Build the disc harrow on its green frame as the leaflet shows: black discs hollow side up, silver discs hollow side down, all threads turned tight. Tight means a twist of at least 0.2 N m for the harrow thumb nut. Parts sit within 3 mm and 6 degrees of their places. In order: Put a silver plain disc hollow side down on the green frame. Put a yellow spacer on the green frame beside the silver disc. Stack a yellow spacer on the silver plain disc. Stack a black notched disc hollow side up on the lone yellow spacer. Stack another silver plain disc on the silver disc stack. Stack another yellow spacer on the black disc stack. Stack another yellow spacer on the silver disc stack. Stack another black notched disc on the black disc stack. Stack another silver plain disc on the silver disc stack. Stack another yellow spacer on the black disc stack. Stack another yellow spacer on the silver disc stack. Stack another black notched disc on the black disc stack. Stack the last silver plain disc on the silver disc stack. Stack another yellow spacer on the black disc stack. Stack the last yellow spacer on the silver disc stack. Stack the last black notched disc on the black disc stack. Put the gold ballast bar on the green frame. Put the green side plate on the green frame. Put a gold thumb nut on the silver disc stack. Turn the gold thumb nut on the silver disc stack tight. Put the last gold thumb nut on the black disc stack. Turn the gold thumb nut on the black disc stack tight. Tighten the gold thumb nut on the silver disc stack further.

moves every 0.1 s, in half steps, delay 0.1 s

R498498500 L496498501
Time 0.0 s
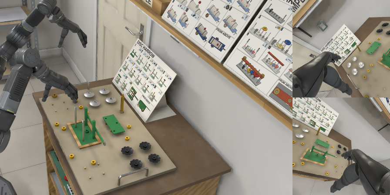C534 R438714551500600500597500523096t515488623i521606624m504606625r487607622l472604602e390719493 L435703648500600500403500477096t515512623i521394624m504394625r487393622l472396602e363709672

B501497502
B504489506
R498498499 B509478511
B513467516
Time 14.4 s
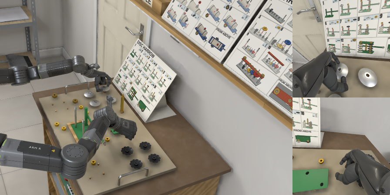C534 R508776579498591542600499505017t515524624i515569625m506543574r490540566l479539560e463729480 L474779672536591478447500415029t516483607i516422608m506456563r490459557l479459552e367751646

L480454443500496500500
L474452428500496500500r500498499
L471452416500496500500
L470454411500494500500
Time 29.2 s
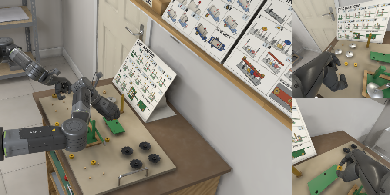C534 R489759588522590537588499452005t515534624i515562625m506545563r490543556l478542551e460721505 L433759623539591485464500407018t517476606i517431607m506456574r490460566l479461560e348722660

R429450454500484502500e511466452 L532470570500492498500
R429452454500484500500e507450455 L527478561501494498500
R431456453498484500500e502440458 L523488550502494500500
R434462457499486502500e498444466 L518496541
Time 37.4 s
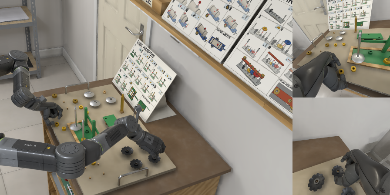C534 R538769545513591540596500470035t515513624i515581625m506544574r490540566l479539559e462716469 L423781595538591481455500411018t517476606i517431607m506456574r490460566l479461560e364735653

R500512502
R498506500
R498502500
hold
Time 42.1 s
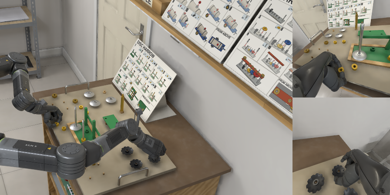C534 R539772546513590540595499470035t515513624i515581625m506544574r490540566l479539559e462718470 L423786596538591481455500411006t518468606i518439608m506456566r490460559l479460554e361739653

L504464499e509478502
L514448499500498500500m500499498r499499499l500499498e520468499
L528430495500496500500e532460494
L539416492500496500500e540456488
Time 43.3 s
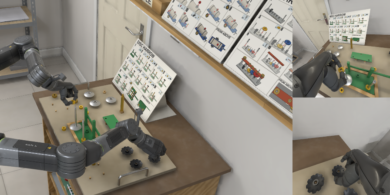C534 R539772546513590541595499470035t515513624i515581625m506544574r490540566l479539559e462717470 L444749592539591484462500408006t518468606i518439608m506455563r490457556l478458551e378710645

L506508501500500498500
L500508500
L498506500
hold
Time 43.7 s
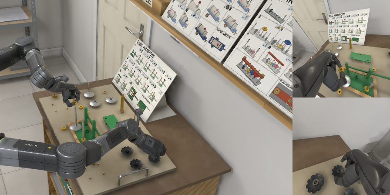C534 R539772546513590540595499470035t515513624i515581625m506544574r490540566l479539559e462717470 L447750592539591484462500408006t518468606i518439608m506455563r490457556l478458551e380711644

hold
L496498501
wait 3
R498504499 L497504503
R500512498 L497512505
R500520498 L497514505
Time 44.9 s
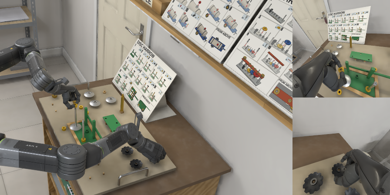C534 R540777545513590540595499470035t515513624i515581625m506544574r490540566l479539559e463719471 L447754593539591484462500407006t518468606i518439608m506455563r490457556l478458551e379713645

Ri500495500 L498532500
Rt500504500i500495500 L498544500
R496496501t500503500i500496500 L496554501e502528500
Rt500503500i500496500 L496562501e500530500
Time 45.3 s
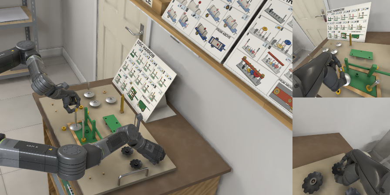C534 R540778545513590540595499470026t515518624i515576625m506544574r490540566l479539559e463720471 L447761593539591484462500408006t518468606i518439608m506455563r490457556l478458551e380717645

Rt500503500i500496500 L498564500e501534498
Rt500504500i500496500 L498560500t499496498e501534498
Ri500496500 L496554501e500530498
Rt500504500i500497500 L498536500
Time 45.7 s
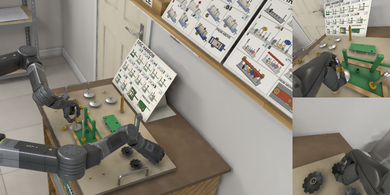C534 R540778545513590540595499470020t515522624i515571625m506544574r490540566l479539559e463720471 L447775593539591484462500408006t518468606i518439608m506455563r490457556l478458551e380724645

Rt500504500i500496500 L498522500t500497499i501506497
Rt500504500 L496510501t500499500i500502499
Rt500499500i500496500 Lt500501500i500499500
Ri500496500 Lt500502500
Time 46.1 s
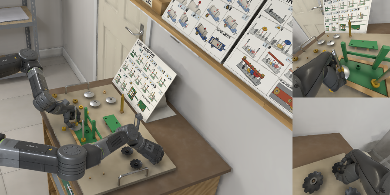C534 R539778545513590541595499470015t515525624i515566625m506544574r490540566l479539559e463720471 L447781593539591484462500408007t518469607i518439608m506455563r490457556l478458551e380728644

Ri500496500 Lt500502500i500498500
Ri500496500 L498498500t500503501i500497500
Ri500496500 Lt500505500i499495500m500500502r500501501l500501501
Ri500496500 Lt499503499m500501506r500501502
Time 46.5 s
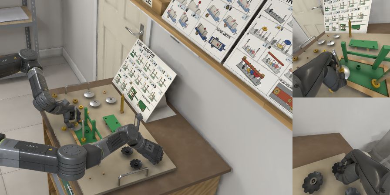C534 R540778545513590540595499470014t515524624i516562625m506544574r490540566l479539559e463720471 L447781593539591484462500408010t518471607i518436608m506455563r490457556l478458551e380728644

Ri500496500 Lr500502506l500501504
Ri500496500 Lm500500506r500501504
Ri500495500 Lm500500506r500501507l501501506
Ri501495500 L498496500r500501505
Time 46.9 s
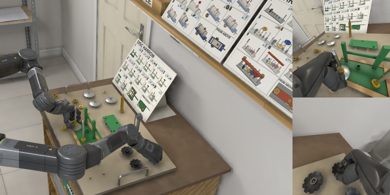C534 R540778545513590541595499470013t515523624i516558625m506544574r490540566l479539559e463720471 L447781593539591484462500408015t517474606i517432608m506456568r490459560l478460553e380728644

Ri501495500 Lm500500503r500501503l501501504
Rt500505500i500497499 Lr500500502
Rt501509499i501493497m500500498r500500498l500501499 Lr500500501
Rt501514497i502490495m500500497r500500497l501500497
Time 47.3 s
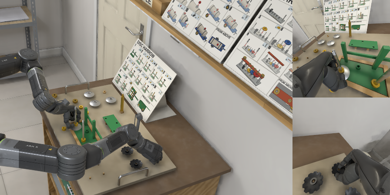C534 R540778545513590541595499470011t515523625i516554626m506544574r490540566l479539559e463720471 L447781593539591484462500408015t517474606i517432608m506456574r490460565l479461559e380728644

Rt501510498i502492497m500500497l501501497
R498498500t501507498i501495498m500500497r500500497
Rm500500497r500500497l500500498
Rt501505499i500497499m500500498r500500498
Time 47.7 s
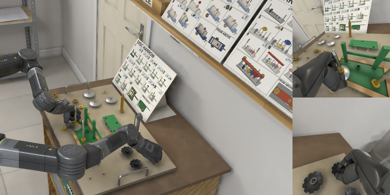C534 R540778545513590541595499470011t515524625i517555626m506544571r490540563l479539556e463720471 L447781593539591484462500408015t517474606i517432608m506456574r490460566l479461559e380728644

Rt500499500i499509500m500500501r500500501l500500501
Rt500491500i498520500m500500505l500500504
Rt500488500i499524500m500500502r500500502
Ri499519500m500500502r500500502l500500502
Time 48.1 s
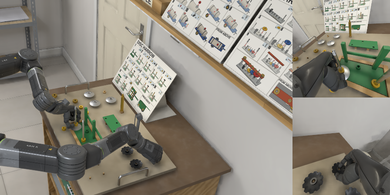C534 R540778545513590540595499470017t515522624i516563626m507544571r490540562l479539557e463720471 L447781593539591484462500408015t517474606i517432608m506456574r490460566l479461559e380728644

Ri500509500m500500502r500500502l500500501
Rr500500502
Rr500500502
hold
hold
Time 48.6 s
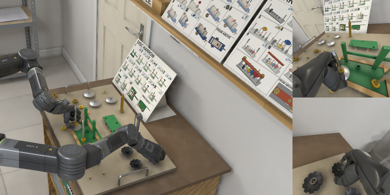C534 R540778545513590540595499470036t515512624i515582626m507544574r491540566l479539559e463720471 L447781593539591484462500408015t517474606i517432608m506456574r490460566l479461559e380728644

R498492500
R498482500
R496474501
R496470499
R498474499
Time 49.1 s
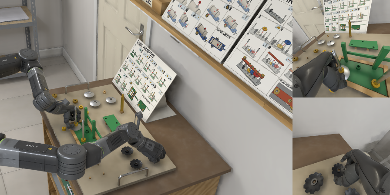C534 R540776546513590541595499470036t515512624i515582626m507544574r490540566l479539559e462719470 L447781593539591484462500408015t517474606i517432608m506456574r490460566l479461559e380728644

R500482500
R498490500
hold
hold
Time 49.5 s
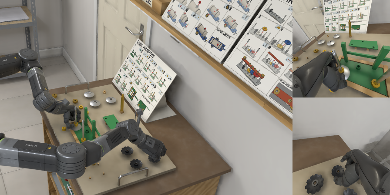C534 R540772545513590540595499470036t515512624i515582626m507544574r490540566l479539559e462717470 L447781593539591484462500408015t517474606i517432608m506456574r490460566l479461559e380728644

R498496500
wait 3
L498488500
L496480501
L487472507
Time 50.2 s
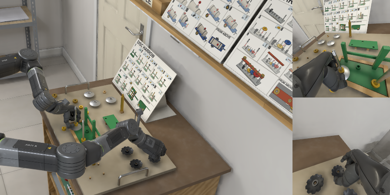C534 R540772545513590540595499470036t515512624i515582626m507544574r490540566l479539559e462717470 L447780593539591484462500408015t517474606i517432608m506456574r490460566l479461559e380727644

L480466517
L484460545
L497456571t500503500i500497499e445468536
L517462584t499508501i499492499e446470532
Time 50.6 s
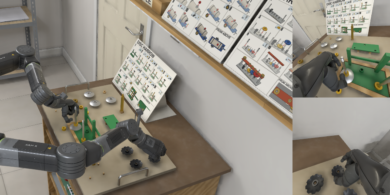C534 R540772545513590541595499470036t515512624i515582626m507544574r490540566l479539559e462717470 L444774597539591484462500407015t517474606i517432608m506456574r490460566l479461559e375724648

L536474588t498512504i498488503e456482523
L549484591e469490516
L556490587e483494508
L560494584e498500500
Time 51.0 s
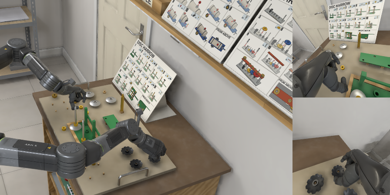C534 R540772546513590540595499470036t515512624i515582626m507544574r490540566l479539559e462717470 L451768616539591484462500408032t515485609i515421610m506456574r490460566l479461559e365719654

L563498581e507502496
L564504577e518506491
L564508577e526508487
L563512571e531510484
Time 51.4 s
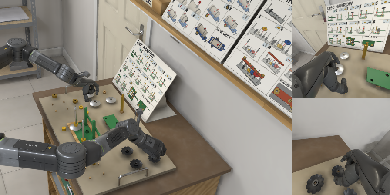C534 R540772546513590540595499470036t515512624i515582626m507544574r490540566l479539559e462717470 L464768632539591484462500408034t515487610i515420611m506456574r490460566l479461559e366719654

L559514564
L550518554
L542520543
L530526528
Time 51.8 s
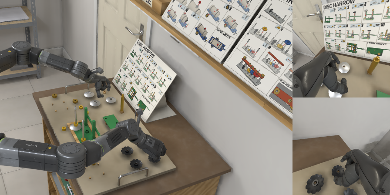C534 R540772546513590540595499470036t515512624i515582626m507544574r490540566l479539559e462717470 L479771649539591484462500408034t515487610i515420611m506456574r490460566l479461559e372722650

L518526516
L508522506
L500514502
L498508499
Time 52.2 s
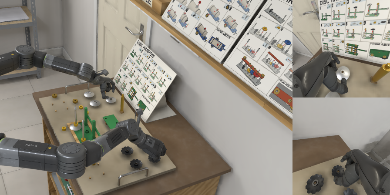C534 R540772546513590540595499470036t515512624i515582626m507544574r490540566l479539559e462717470 L483776653539591484462500408034t515487610i515420611m506456574r490460566l479461559e376725647

L498504499
hold
hold
hold
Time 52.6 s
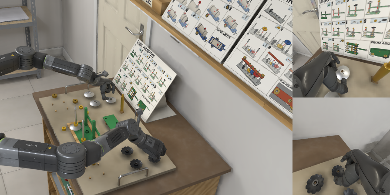C534 R540772545513590540595499470036t515512624i515582626m507544574r490540566l479539559e462717470 L483778653539590484462500408034t515487610i515420611m506456574r490460566l479461559e376726647

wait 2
R498504500
R498514500
R498522500
R498524499
R498520499
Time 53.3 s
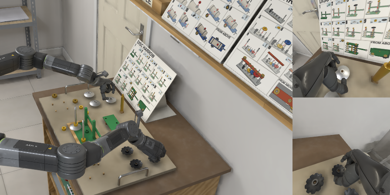C534 R540775546513591540595499470036t515512624i515582626m507544574r490540566l479539559e463718470 L483778653539591484462500408034t515487610i515420611m506456574r490460566l479461559e376726647

R498512499
R498504500
hold
hold
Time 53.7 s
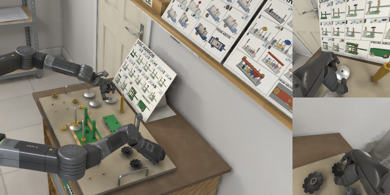C534 R540778546513590540595499470036t515512624i515582626m507544574r490540566l479539559e463720471 L484778653539591484462500408034t515487610i515420611m506456574r490460566l479461559e376726647

Rt500503500i500497499
Rt500505500i500495499
Rt500505500i500495500
Rt500504500i500495500
Rt500504500i500496500
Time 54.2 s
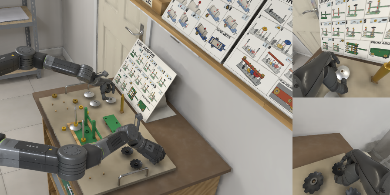C534 R540778546513590540595499470029t515516624i515577625m507544574r490540566l479539559e463720471 L483778653539591484462500408034t515487610i515420611m506456574r490460566l479461559e376726647

Rt500504500i500495500
Rt500504500i500496500
Rt500504500i500496500
Rt500504500i500501500
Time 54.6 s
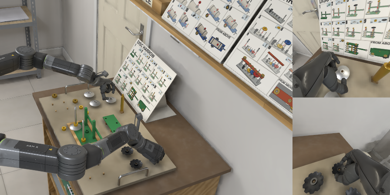C534 R540778546513590540595499470022t515521624i515572625m507544574r490540566l479539559e463720471 L483778653539591484462500408034t515487610i515420611m506456574r490460566l479461559e376726647

Rt500504500i500502500
Rt500504500
Rt500504500
Rt500502500i500497500
Rt500506498i500493499m500500498r500500498l500500499
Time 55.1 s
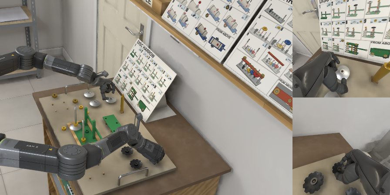C534 R540778546513590540595499470019t515525625i515573625m507544574r490540566l479539559e463720471 L483778653539591484462500408034t515487610i515420611m506456574r490460566l479461559e376726647

Rt500510497i501489498m500500497r500500497l501500497
Rt500511497i501491498m500500497
Rm500500497r500500497l501501497
Rm500500497r500500497l500500498
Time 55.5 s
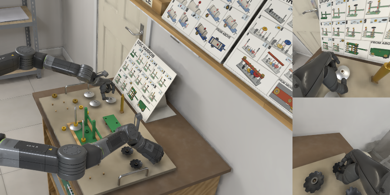C534 R539778546513590541596499470013t515526624i516564624m507544572r491540564l479539557e463720471 L483778653539590484462500408034t515487610i515420611m506456574r490460566l479461559e376726647

Rt501509498m500500497l500500498 L500498498
Rm500500497r499500497l500500498
Rm500500497l500501498
Rm500500497r500501497l500501498
Rm500500497r500501498l500501498
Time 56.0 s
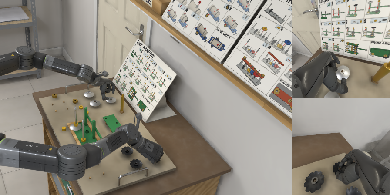C534 R539778546513590541596500470011t515527624i516561623m507544567r490540559l479540554e463720471 L483778653539590484462500408034t515487610i515420611m506456574r490460566l479461559e376726647

Rl500501498
Rm500501498r500501499
Rl500501499
Rr500501499
Rr499501499
Rr499502499
hold
Rr500501500
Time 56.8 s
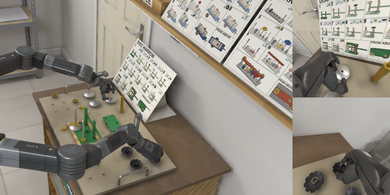C534 R539778546513590541596500470011t515527624i516561623m507545563r490543556l478542551e463720471 L483778653539590484462500408034t515487610i515420611m506456574r490460566l479461559e376726647

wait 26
R501490496
R501480496
R501472496
R498468499
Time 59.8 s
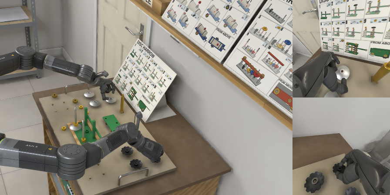C534 R539776546513590541596499470009t515529623i516561623m507545563r490543556l478542551e463719470 L484778653539590484462500408034t515487610i515420611m506456574r490460566l479461559e376726647

R478460503t500502500i499503501
R455454511t500502500i500499500m500500501r500499501l501499501
R433450519t500503500i500497500
R419450524t499499502i499501502m499499511r500497510l501497509
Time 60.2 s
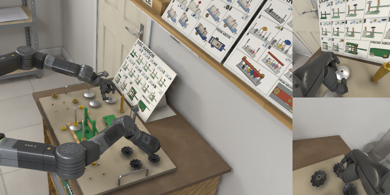C534 R535769547513590540595499470005t516534623i516563624m507545563r490543556l478542551e462716468 L484778653539591484462500408034t515487610i515420611m506456574r490460566l479461559e376726647

R412452526t499499502i499502502
R409458524t499500501i499499501e497472497
R409458524t500504500i500495500m500500503e496470501 Le505494497
R409460524t500504500i501495500e498474507
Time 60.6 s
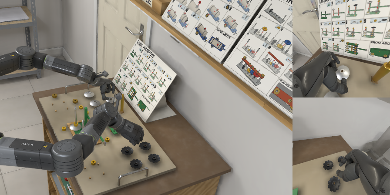C534 R515758553514590541595499470003t515535624i515562626m506544574r490540566l479539560e461710465 L483778653539591484462500408034t515487610i515420611m506456574r490460566l479461559e376726647

R408460527t500504500i501495500e499476511
R405466525t500503500i501495500e500478516
R406464527t500504500i500495500e499474523
R406464527i500495500
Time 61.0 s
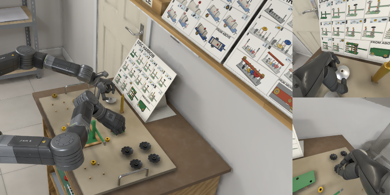C534 R498751557514590541595499470000t515539624i516556626m506543574r490540566l479539560e461704467 L483778653539591484462500408034t515487610i515420611m506456574r490460566l479461559e376725647

R404466528t500501500
R405470525t500505499i501493498m500500499r500500499l500500499
R412474526t501510497i502488496m500500497r500500497l500500497
R419480524t501509497i502490497l501500497
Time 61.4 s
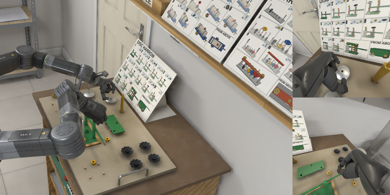C534 R478744563514590541595499470000t515540625i516552626m506543574r490540566l479539560e460699474 L483778653539590484462500408034t515487610i515420611m506456574r490460566l479461559e376725647

R429486520t501505498i501495498m500500497r500500497
R438492515m500500497r500500497l501501497
R453502511t500504499i500499500r500501498l500501499
R469510508t500504499i500501500m500500501r500501501l500500501
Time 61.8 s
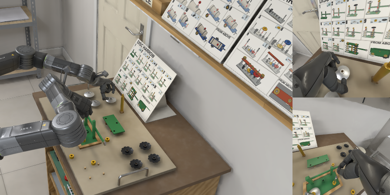C534 R462741568514590541595499470000t515539625i517550625m506543570r490540562l479539556e460695483 L483778653539590484462500408034t515487610i515420611m506456574r490460566l479461559e376725647

R483512504r500500503
R494510499t500506498i500498499m500500502r500500502
R500506498t500504499i500501500r500500501l500500501
R500502498t500503499m500500502r500500501l500500501
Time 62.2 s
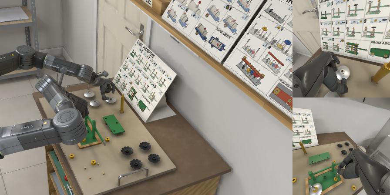C534 R458744569513590541595499470000t515539625i517550625m506543571r490540564l479539557e460695487 L483778653539590484462500408034t515487610i515420611m506456574r490460566l479461559e376725647

R498500499l500500501
Rm500500502r500500501l500500501
Rr500500501
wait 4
R499498496
hold
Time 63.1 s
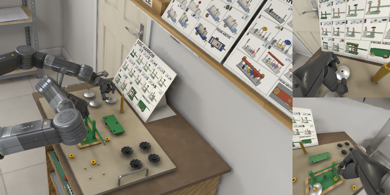C534 R458745569513590541595499470000t515539625i517550625m506543574r490540565l478539559e460696487 L483778653539590484462500408034t515487610i515420611m506456574r490460566l479461559e376725647

hold
R500498498
hold
hold
hold
Rt500503499
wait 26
Ri500502500
hold
hold
Rm500500499
hold
hold
hold
R515502492t500502499i500503501
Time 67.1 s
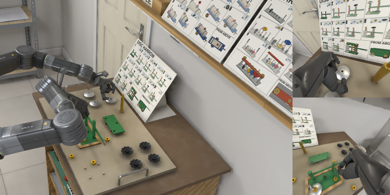C534 R458745569513590541595499470000t515539625i517550625m506543573r490540565l478539559e460696486 L483778653539590484462500408034t515487610i515420611m506456574r490460566l479461559e376725647

R536506487t500491500i499514502m500500501
R561510481t500477500i498526502r500500501l500500501
R581514476t500472500i498528501
R588516472t500480499i499522498m500500501
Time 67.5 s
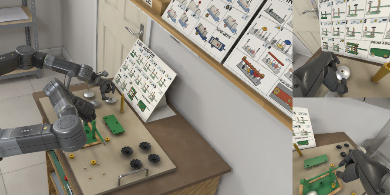C534 R466746567513591540595499470007t515530625i517561628m506543573r490540565l478539559e460698481 L483778653539590484462500408034t515487610i515420611m506456574r490460566l479461559e376725647

R592518471t500491499i499514497e501520454
R592518471e499514455
R592518471i499502498
R592520471t500501500
